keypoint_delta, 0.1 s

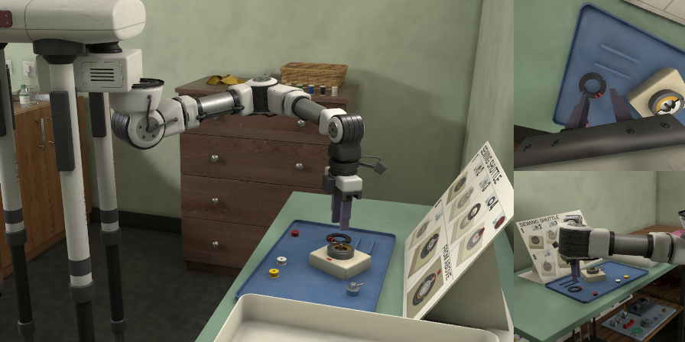R 205 501 1217, 0 100 0, 26 0 -97, 38. Base. Camera 558, 1 30 95, 100 -2 0

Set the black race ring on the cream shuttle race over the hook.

R503511514492500532507500468
